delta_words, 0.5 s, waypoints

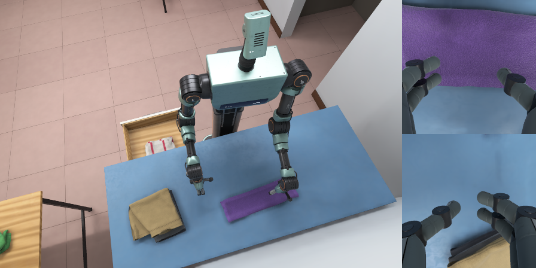R -46 1350 237, 11 97 -20, 12 -21 -97, 20, tips 0 -19 145, 12 18 146, -12 18 147. L 425 1422 233, 0 100 0, -94 0 -35, 70, tips 0 44 145, 12 -43 146, -12 -43 146. Base. Camera 2301, -3 91 40, 100 4 0

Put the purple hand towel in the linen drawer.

R right 2 up 1 away 1 tipaway 0 open 1t500500500i500501500m500500500 L away 1 tipaway 0 open 1t500501500i500500500m500500500 B523404490
